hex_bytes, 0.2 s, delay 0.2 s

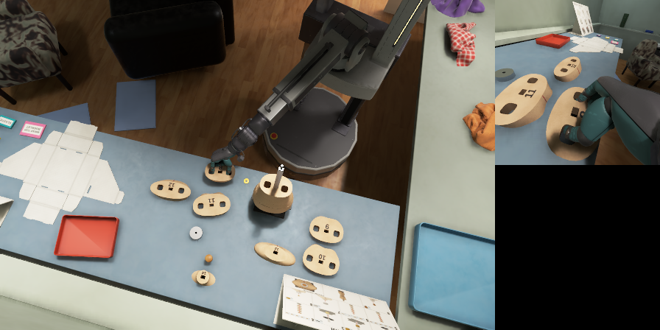R -123 1387 473, -6 87 -49, -99 0 12, 23, tips 15 15 122, 19 74 123, 6 32 74, -8 29 70, -16 30 59. Base. Camera 2178, 0 94 34, 100 0 0

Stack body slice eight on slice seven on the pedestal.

94470263C7EE7DF815E7D7FE84A7E28067BB7E27FE80D7EC8008037F47FD80C7F0800800800
